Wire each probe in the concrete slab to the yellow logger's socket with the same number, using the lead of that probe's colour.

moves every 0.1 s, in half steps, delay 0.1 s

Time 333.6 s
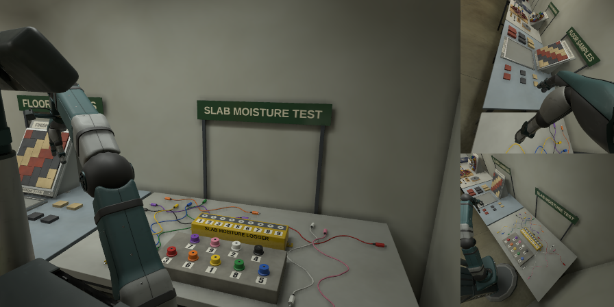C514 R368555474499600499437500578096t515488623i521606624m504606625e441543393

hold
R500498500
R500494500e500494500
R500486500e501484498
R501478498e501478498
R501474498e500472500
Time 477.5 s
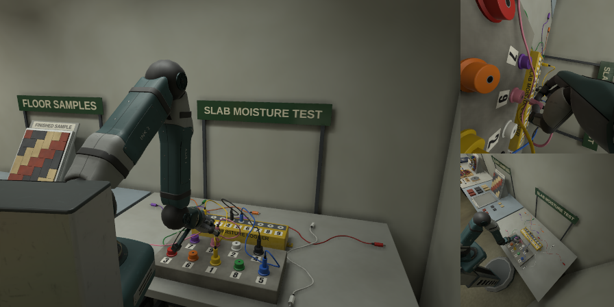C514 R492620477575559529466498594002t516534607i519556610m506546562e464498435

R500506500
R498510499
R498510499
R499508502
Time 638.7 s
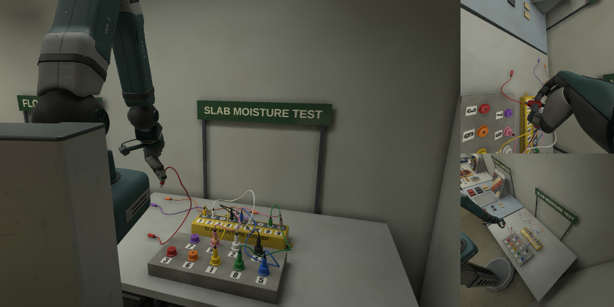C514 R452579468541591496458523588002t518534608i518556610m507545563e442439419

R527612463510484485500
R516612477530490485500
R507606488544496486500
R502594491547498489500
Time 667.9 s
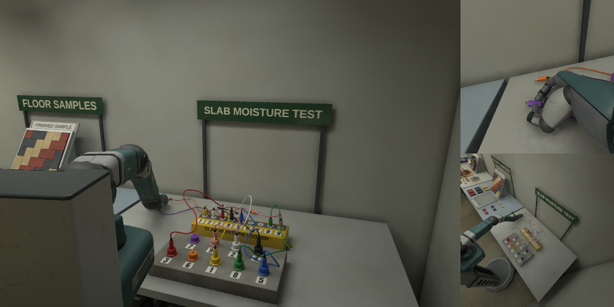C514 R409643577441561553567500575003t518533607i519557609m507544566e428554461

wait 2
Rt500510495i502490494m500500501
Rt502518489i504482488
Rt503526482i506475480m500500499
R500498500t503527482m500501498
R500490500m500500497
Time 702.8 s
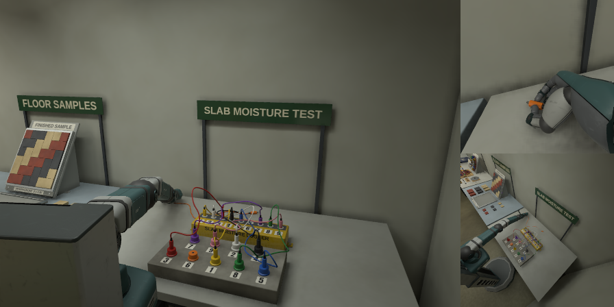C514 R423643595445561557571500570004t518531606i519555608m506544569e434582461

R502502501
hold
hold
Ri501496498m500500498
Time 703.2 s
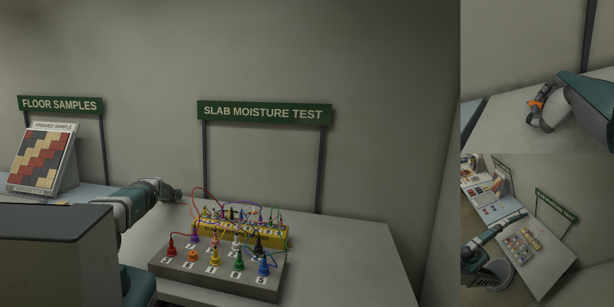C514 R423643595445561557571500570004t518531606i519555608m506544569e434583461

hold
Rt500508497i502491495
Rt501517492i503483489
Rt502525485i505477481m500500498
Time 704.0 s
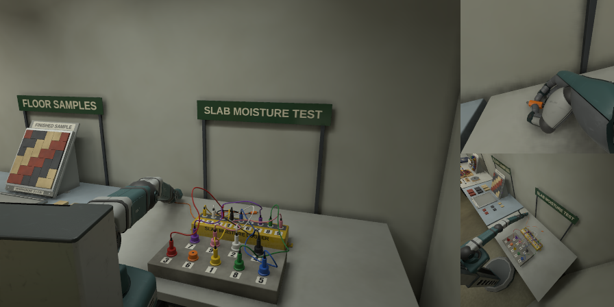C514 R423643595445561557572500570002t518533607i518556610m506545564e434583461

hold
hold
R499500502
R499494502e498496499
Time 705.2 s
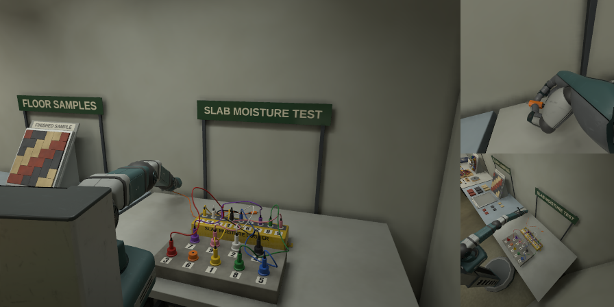C514 R423627595445561557571500570003t518533607i518556610m506546561e434567461

R500460500e500460500
R500460500e500460500
R500466500e500466500
R500470500e500470500
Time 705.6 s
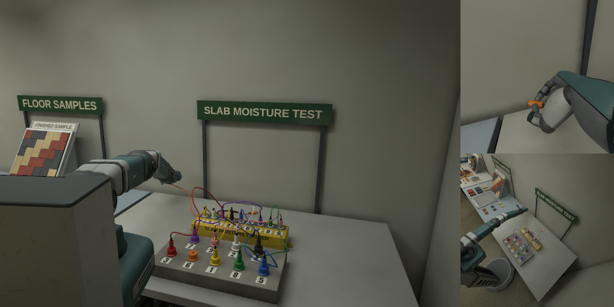C514 R423619595445561557571500570003t518533607i518556610m506546562e434559461

R500470500e500470500
R501470498e500470500
R501464498e500464500
R500456500e500458500
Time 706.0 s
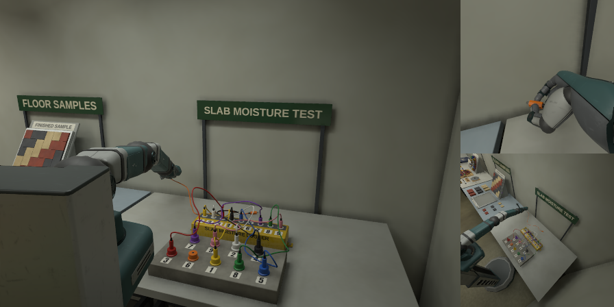C514 R423612595445561557571500570003t518533607i518556610m506546562e434552461

R500456500e500458500
R500458500e500458500
R500462500e500462500
R500462500e500462500
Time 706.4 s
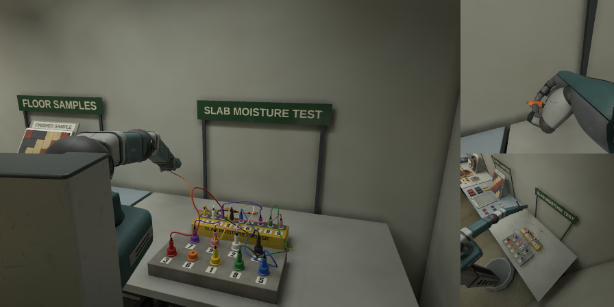C514 R423603595445561557571500570003t518533607i518556610m506546562e434543461

R500462500e500462500
R500466500t500510494i504483487e500466497
R500466500e500466497
R500464500e500464500
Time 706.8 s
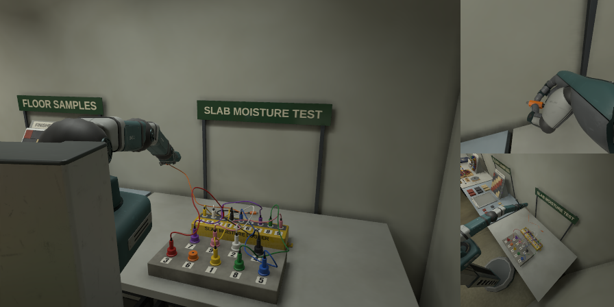C514 R423596595445561557571500570003t518533607i518556610m506546562e434535461

R500464500e500464500
R501468498e500468500
R501470498e500474497
R500478500e500484497
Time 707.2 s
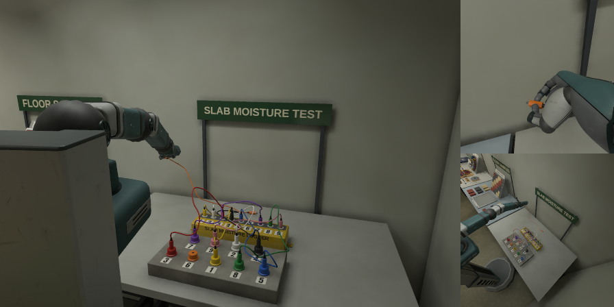C514 R423588595445561557571500570003t517533607i518556610m506546562e434528461

R500488500e500492497
hold
hold
hold
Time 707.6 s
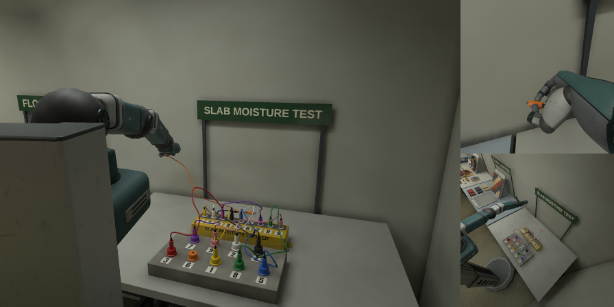C514 R423586595445561557571500570003t517533607i518556610m506546562e434526461

hold
hold
R500466497
R499430494
R497398488t500512494i504481486
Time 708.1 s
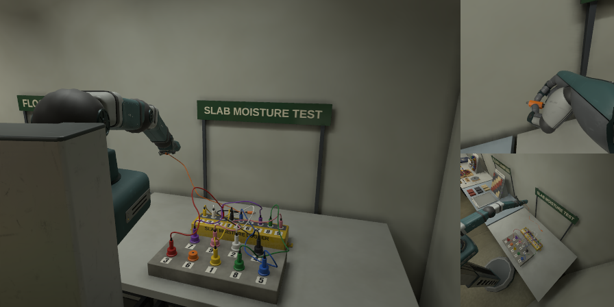C514 R423581595445561557571500570003t517533607i518556610m506546562e434521461

R495386481t500510494i504483487
R492378471t500512493i504482486
R491382460498498499500t501515491i504480484
R487384452t501518489i505478482
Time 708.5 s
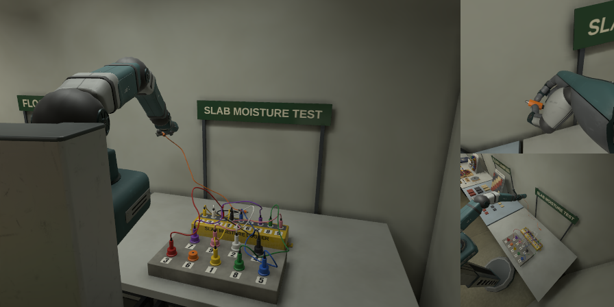C514 R422557590444561557571500570003t517533608i519555610m506546562e434494459

R484386446498498499500t502520488i506477480
R480390438497498500500t502522485i506475477
R476398430497496500500t503525483i507473475
R469406423500494500500
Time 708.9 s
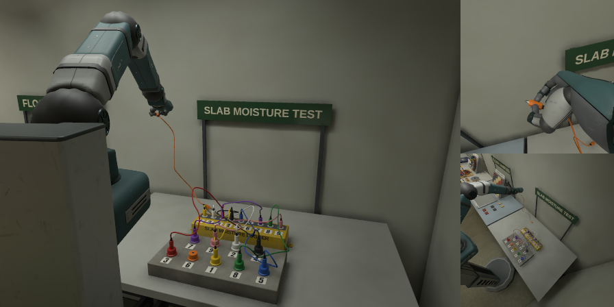C514 R418531575443561555570500572003t517533608i518555610m506546562e432463445

R464414416500494500500
R461420411498492499500
R456426407498492499500
R448440404497490500500
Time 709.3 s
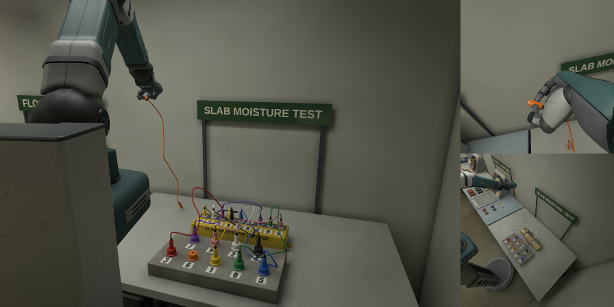C514 R412515559441561553567499574003t517533608i518555610m506546562e431448432

R444456400498488499500
R437478399499482492500
R429498399501476483500
R428512400500472477500
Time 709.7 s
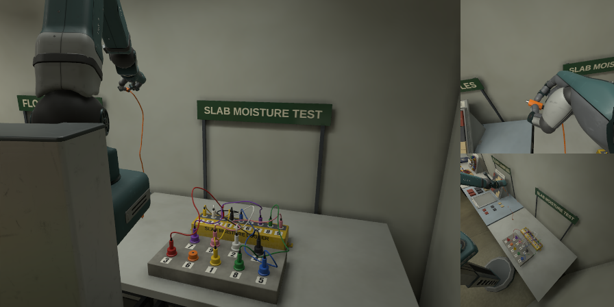C514 R399508534439565546557495582003t517533608i518555610m506546562e430435409

R428518403503468474500
R430522404505466471500
R439526406505466468500
R463532415506468467500
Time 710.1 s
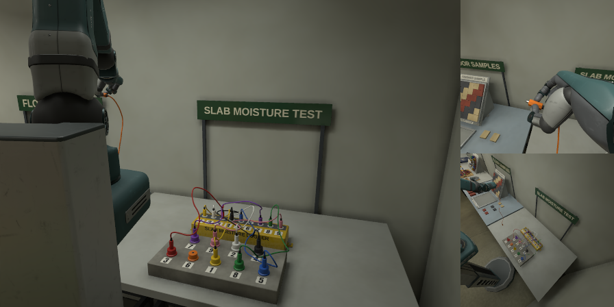C514 R388512515443574536537484591003t517533608i518555610m506546562e429432400

R488538425507472465500
R523546434507478462500
R548550446507484462500t502523484i506474477
R537534468504490475500i507474476
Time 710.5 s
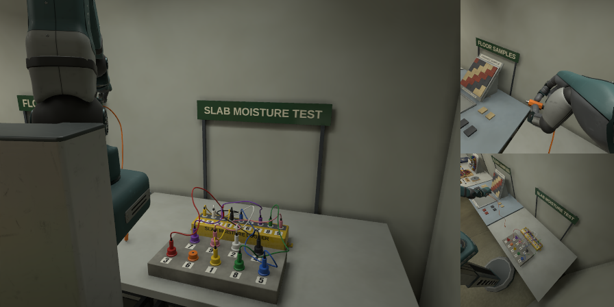C514 R390521500458585531513472595003t517533608i518555610m506546562e430430392

R513512490t503524483i507473475
Rt502523484i506474477
Rt502519487i506477480m500500499
Rt501515490i505480484m500500498
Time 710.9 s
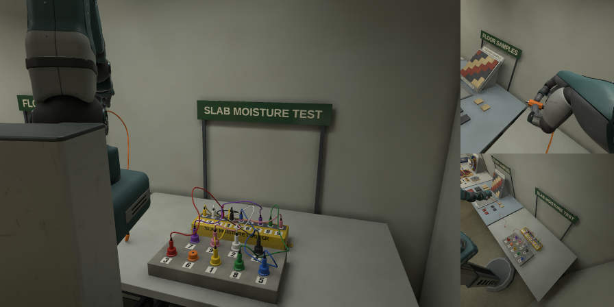C514 R393524497464588531508470595003t517533608i519555610m506546562e431429390

Rt500511493i503483487
Ri504483488m500500501
hold
hold
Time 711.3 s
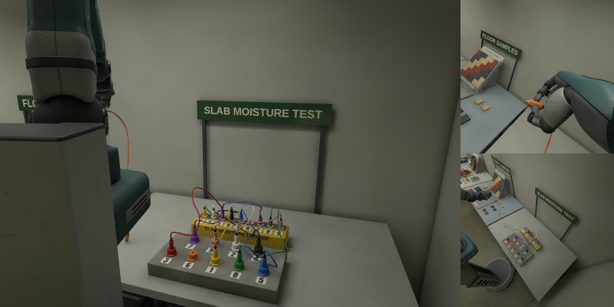C514 R393524497464588531509470595003t517533608i519555610m506546562e431429390

R503498500
hold
hold
hold
R538526481502496484500
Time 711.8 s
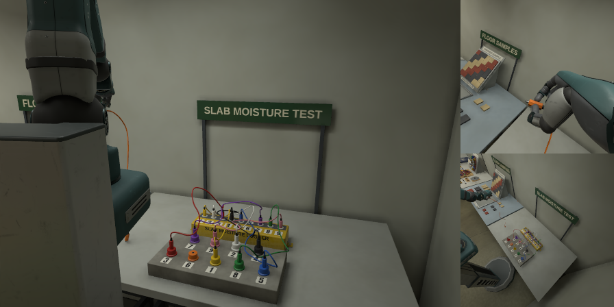C514 R393524497464588531509470595003t517533608i518555610m506546562e431429390

R574550464505492468500
R590558456498492460500t501512493i504482487
R590558459489490459500t501515491i505480485
R588560462479490458500t501518489i505478482
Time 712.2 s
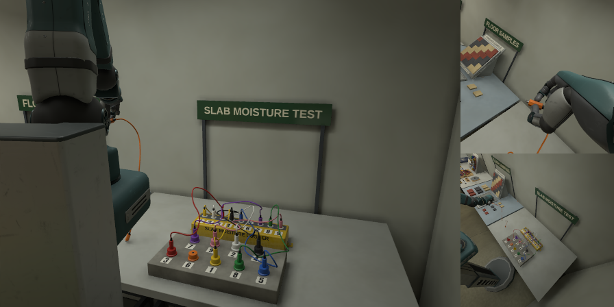C514 R406532491480593531499468595003t517533608i518555610m506546562e433429389

R588558465474490459500t502520487i506477480
R591558462471488462500t502522485i506475478
R592560460472488465500t503525483i507473475
R592562460471486469500
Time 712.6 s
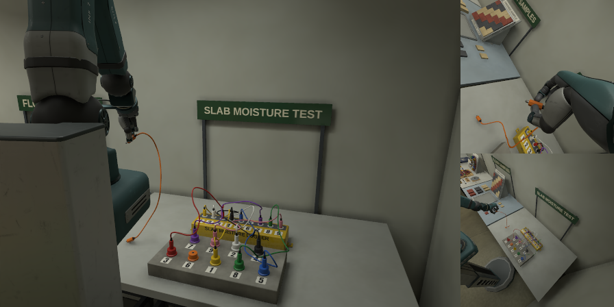C514 R425546482507599514484487598003t517533608i519555610m506546562e434429391

R592564460471486472500
R592566458473488476500
R594570454476488479500
R594572452478488480500
